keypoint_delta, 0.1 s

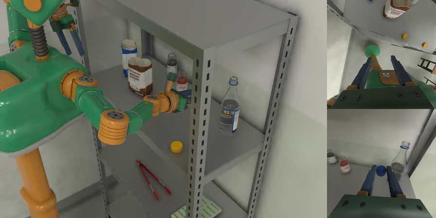R 120 708 1033, 70 27 66, 68 -1 -73, 30. L -329 626 1190, 24 97 -5, 84 -24 -49, 56. Camera 1908, 0 60 80, 100 1 0

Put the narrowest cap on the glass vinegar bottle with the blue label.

R513461506551488451504489491 L500500500
